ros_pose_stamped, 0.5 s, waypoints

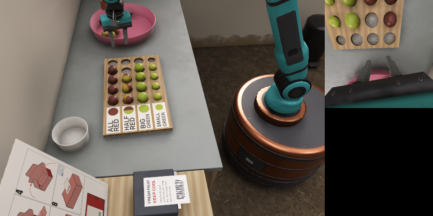R 874 12 84, 0 0 -100, 95 31 0, 43. Camera 703 901 721, -1 -64 -77, -100 1 0
pose: {position: {x: 0.8735, y: 0.0122, z: 0.0838}, orientation: {x: -0.586, y: -0.810, z: -0.001, w: 0.001}}
gripper: {position: 0.0428}

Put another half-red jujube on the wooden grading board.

pose: {position: {x: 0.9138, y: -0.1634, z: 0.0723}, orientation: {x: -0.617, y: -0.787, z: 0.001, w: 0.002}}
